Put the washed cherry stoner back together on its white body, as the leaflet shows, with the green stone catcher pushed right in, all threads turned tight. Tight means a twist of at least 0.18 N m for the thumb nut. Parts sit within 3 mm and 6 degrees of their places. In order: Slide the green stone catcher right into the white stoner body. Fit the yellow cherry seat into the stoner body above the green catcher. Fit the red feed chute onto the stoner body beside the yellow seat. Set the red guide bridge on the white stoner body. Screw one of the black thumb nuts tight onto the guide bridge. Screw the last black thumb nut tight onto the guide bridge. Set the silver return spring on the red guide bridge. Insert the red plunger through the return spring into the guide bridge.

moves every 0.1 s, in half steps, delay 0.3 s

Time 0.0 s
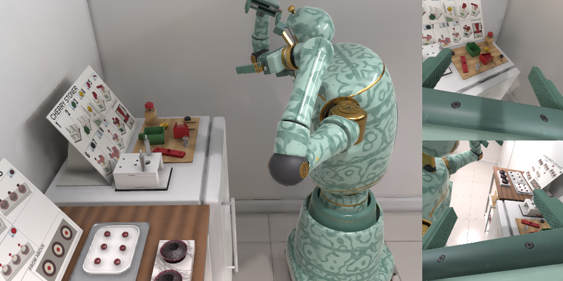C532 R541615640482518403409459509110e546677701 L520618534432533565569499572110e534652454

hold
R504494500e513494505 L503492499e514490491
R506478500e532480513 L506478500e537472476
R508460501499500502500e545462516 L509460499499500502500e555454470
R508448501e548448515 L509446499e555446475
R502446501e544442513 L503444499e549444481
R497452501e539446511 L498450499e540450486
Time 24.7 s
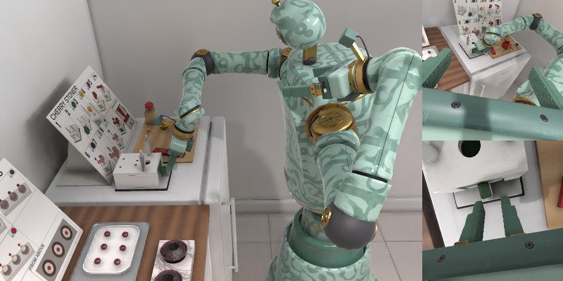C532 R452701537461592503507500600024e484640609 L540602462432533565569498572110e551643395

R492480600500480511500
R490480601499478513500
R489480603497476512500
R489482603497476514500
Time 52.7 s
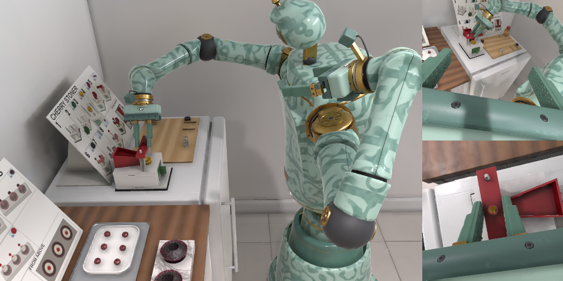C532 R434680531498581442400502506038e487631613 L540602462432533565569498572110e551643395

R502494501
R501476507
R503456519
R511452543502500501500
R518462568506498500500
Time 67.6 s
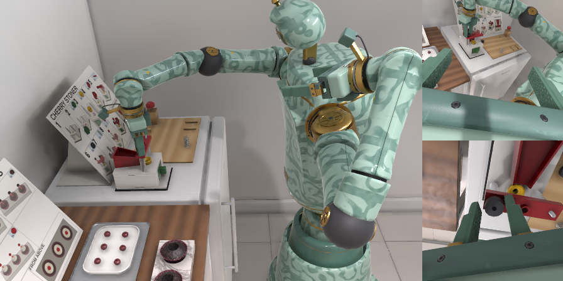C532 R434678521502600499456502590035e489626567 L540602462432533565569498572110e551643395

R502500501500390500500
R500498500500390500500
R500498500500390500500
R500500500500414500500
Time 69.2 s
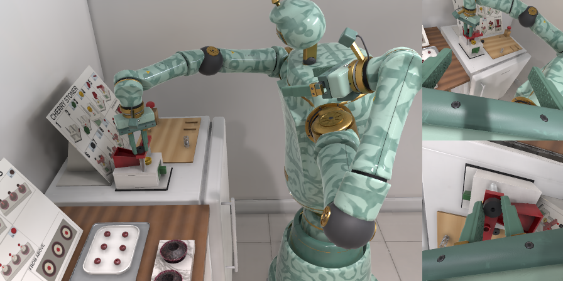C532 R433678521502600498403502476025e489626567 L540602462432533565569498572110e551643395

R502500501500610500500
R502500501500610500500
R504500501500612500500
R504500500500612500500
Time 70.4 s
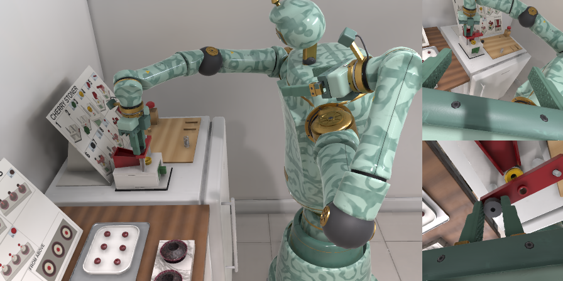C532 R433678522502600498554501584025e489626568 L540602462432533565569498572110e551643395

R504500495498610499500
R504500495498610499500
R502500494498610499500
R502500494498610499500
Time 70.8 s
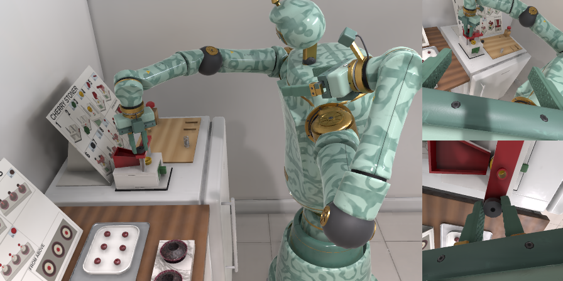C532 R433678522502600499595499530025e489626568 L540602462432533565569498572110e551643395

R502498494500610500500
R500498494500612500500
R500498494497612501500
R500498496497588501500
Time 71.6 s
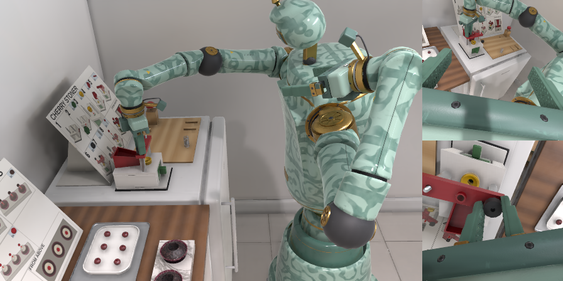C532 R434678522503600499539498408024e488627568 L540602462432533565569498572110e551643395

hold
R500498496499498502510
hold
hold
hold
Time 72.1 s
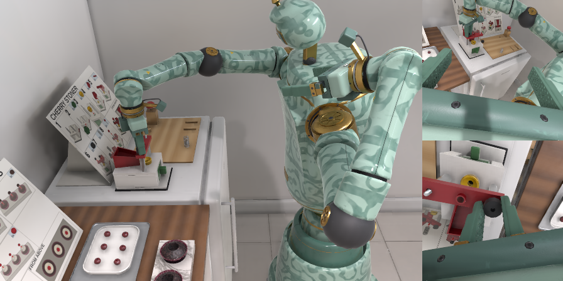C532 R434678522503600499537498407024e489627567 L540602462432533565569498572110e551643395

R499498502498476499500
R499500502498436499500
R500500500500404500500
R502500501500392500500
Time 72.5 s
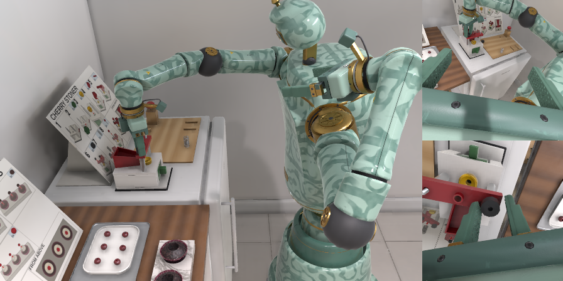C532 R434678521502600499539498408034e489627567 L540602462432533565569498573110e551643395

R502498501500388500500
R502498501500390500500
R500498500500390500500
R500498500500390500500
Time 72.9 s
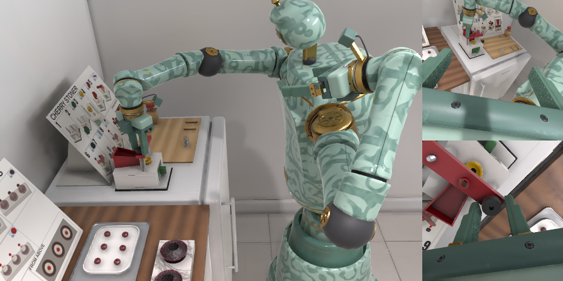C532 R433678521503600498582497443034e489627567 L540602462432533565569498572110e551643395

R500500500500390500500
R502500501499390502500
R502498501500390500500
R502498501500390500500
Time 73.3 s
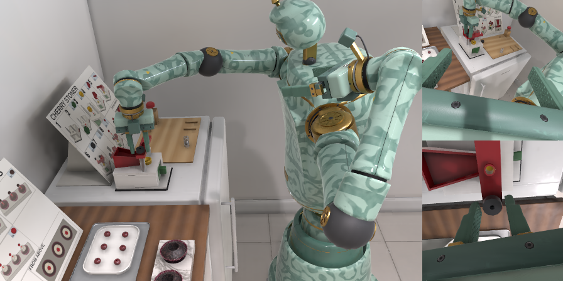C532 R433678521503600498598498518034e489626567 L540602462432533565569498572110e551643395

R501498498500390500500
R499498502500390500500
R499498502500390500500
R502500501500392500500
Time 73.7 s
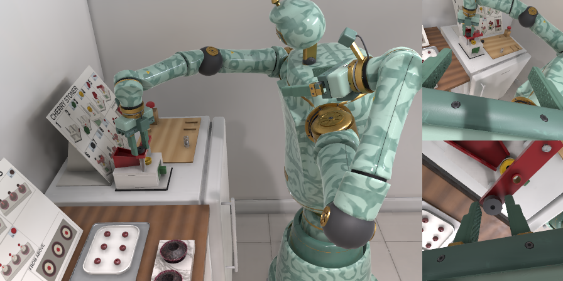C532 R434678521502600499556500583034e489626567 L540602462432533565569498572110e551643395

R502500501498392499500
R500500500498392499500
R500500500500390500500
R500500500500390500500
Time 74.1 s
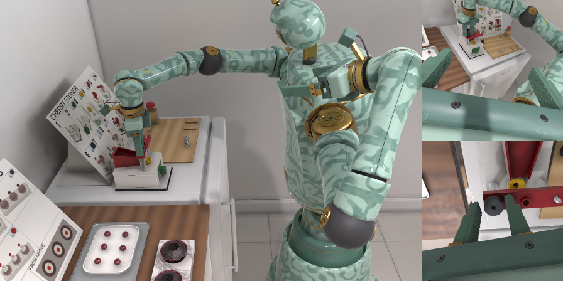C532 R434678521502600499472502596034e489626568 L540602462432533565569498572110e551643395

R502498501500390500500
R502498501500390500500
R500498500500390500500
R500498500500390500500
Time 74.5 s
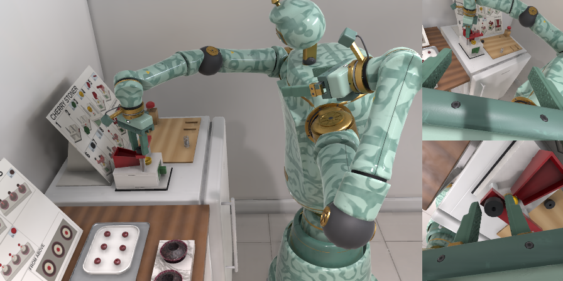C532 R433678521502600498418503557034e489626567 L540602462432533565569498572110e551643395

R502500501500414500500
R501500503500456500500
hold
hold
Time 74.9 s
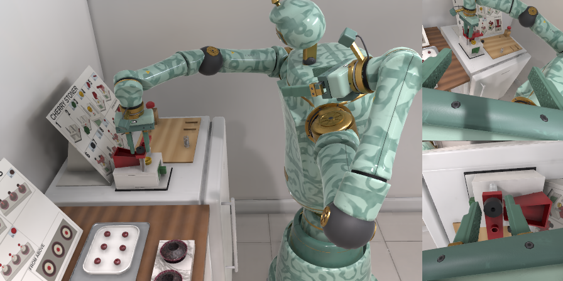C532 R433678521502600498402502481034e489626567 L540602462432533565569498572110e551643395

R501498498500500500465
hold
hold
hold
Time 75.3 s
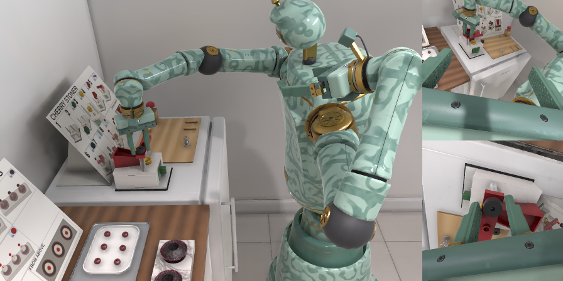C532 R433678522502600498407502463034e489625567 L540602462432533565569498572110e551643395

R500498500500524500500
R500498500500566500500
R502498501500598500500
R502498501500608500500
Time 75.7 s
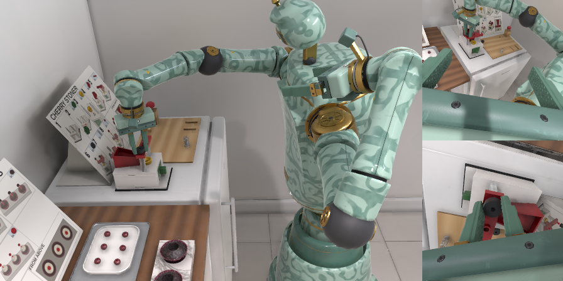C532 R433678521502600498407502464025e489626567 L540602462432533565569498572110e551643395

R502498501500610500500
R502498501500610500500
R503498499500610500500
R503498499500610500500
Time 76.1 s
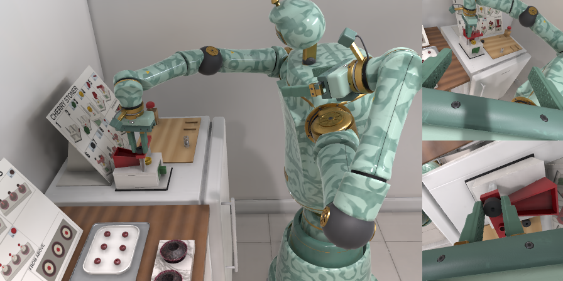C532 R433678521502600498405503530025e489626567 L539602462432533565569498572110e551643395

R504498500500610500500
R504498500500608500500
R504498500500608500500
R505498498500610500500
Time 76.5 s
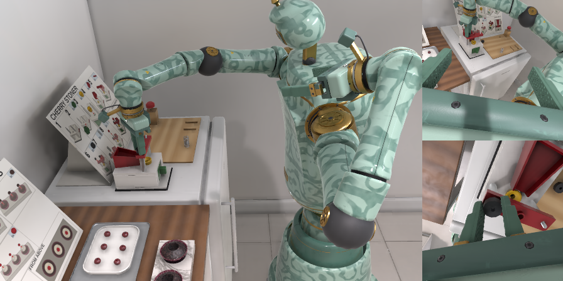C532 R433678522502600498454503589025e489626567 L539602462432533565569498572110e551643395

R505498498500610500500
R505498498500610500500
R503498497500610500500
R504498495500608500500
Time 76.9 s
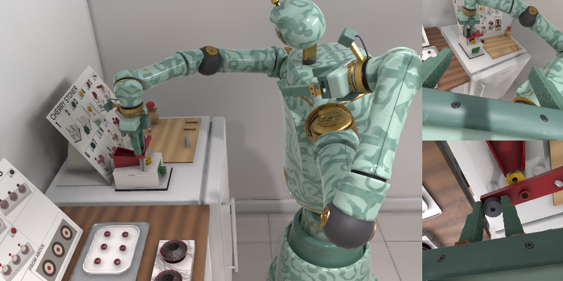C532 R433678522502600498530501595025e489626568 L539602462432533565569498572110e551643395

R504498495500608500500
R504498495500610500500
R504498495500610500500
R502498494498610499500
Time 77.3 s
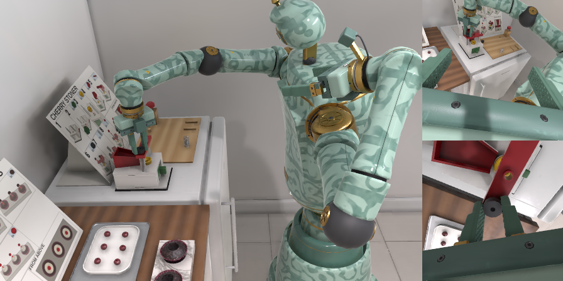C532 R433678522502600498589499546025e489626568 L540602462432533565569498572110e551643395

R502498494498610499500
R502498494498608499500
R502498494500608500500
R500498496500610500500
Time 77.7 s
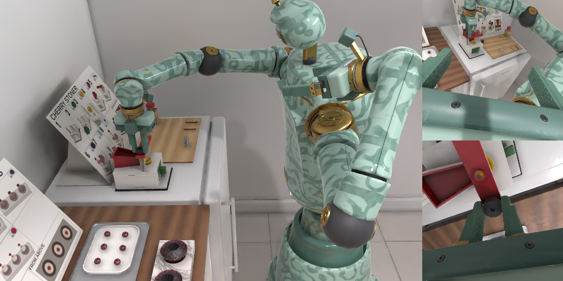C532 R433678522502600499592497460025e489626568 L540602462432533565569498572110e551643395

R500498496499586502500
R500498496499544502500
hold
hold
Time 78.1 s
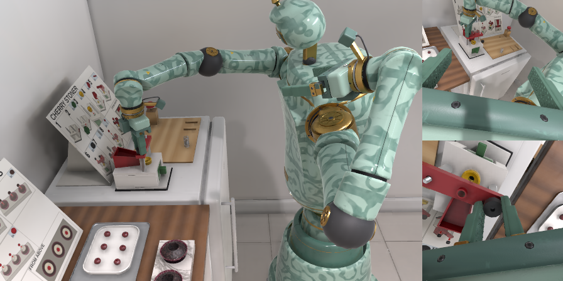C532 R434678522503600499542498409024e489627567 L540602462432533565569498572110e551643395

R500498496499498502510
hold
hold
hold
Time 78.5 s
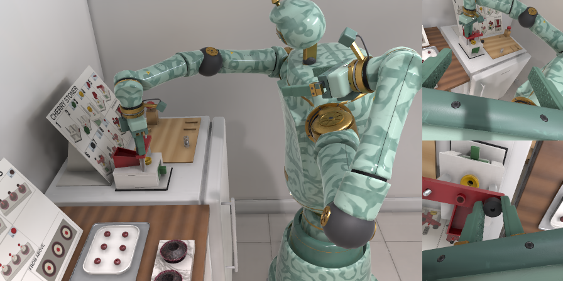C532 R434678522503600499537498407024e489627567 L540602462432533565569498572110e551643395

R501498503500492500500
R501498503500456500500
R500498500500418500500
R500500500500396500500
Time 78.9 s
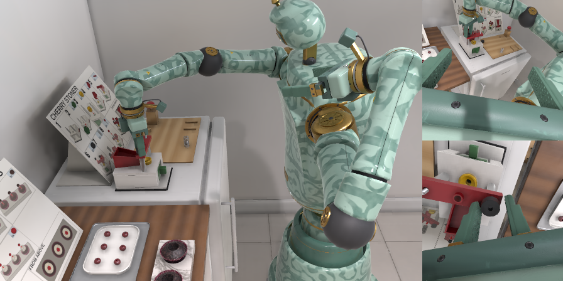C532 R433678521502600499538498407034e489626567 L540602462432533565569498573110e551643395

R502500501500392500500
R502498501500390500500
R500498500500390500500
R500498500500390500500
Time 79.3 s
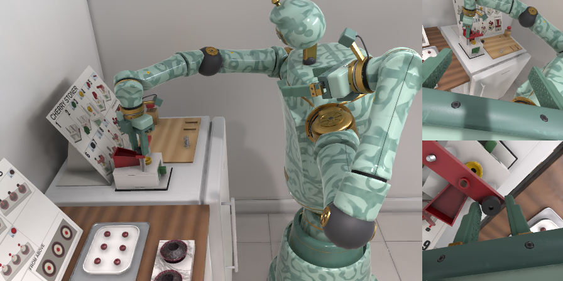C532 R433678521502600498583497444034e489626568 L540602462432533565569498572110e551643395

R502500501500392500500
R502498501500390500500
R500498500500390500500
R500498500500390500500
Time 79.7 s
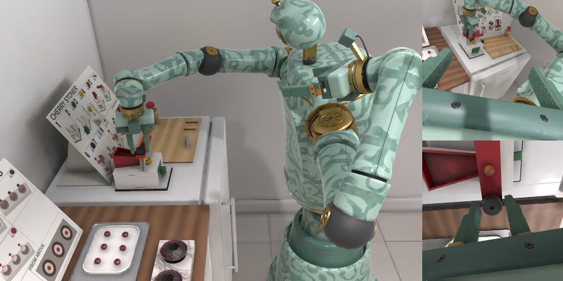C532 R433678521502600498598498518034e489626568 L540602462432533565569498572110e551643395

R500500500500390500500
R500500500500390500500
R502500501500390500500
R502500501500390500500
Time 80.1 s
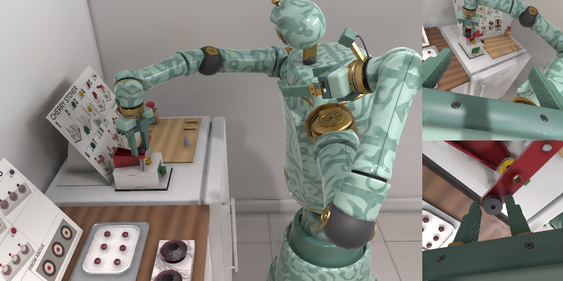C532 R433678521502600498548500588034e489626567 L540602462432533565569498572110e551643395

R499498502500390500500
R500498500500390500500
R500498500500390500500
R502498501500390500500
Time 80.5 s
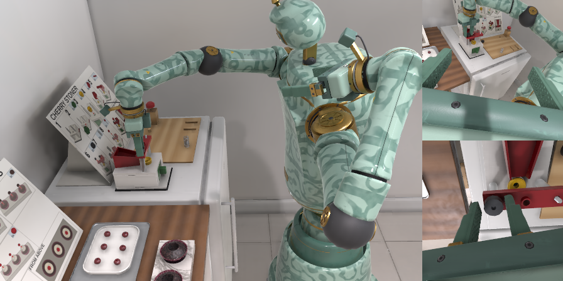C532 R433678522502600498482502598034e489626568 L540602462432533565569498572110e551643395

R502498501500390500500
R500500500498392499500
R500500500498392499500
R502500501500392500500
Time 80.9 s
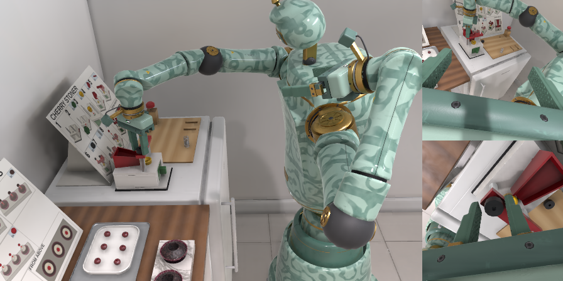C532 R434678521502600499417503556034e489626567 L540602462432533565569498572110e551643395

R501498503500398500500
R502498501500434500500
R502500501500472500500
hold
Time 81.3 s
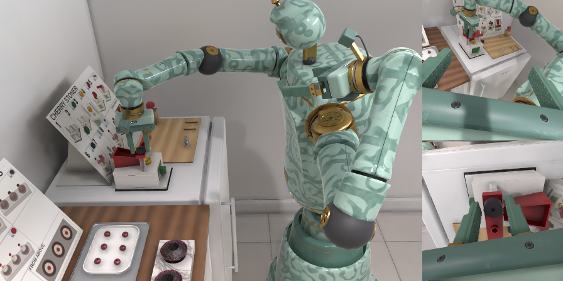C532 R433678522502600498403502474034e489625568 L540602462432533565569498572110e551643395

R500498500500500500465
hold
hold
hold
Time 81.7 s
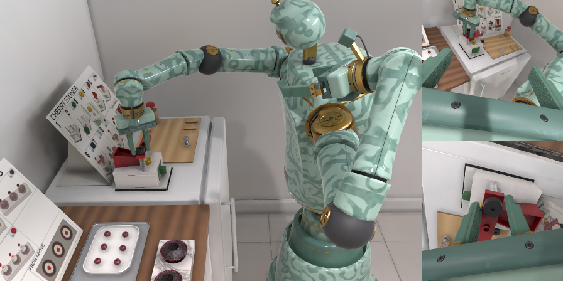C532 R433678522502600498407501462034e489625568 L540602462432533565569498572110e551643395

R500500500500508500500
R500500500500548500500
R500500500500590500500
R502500501500612500500
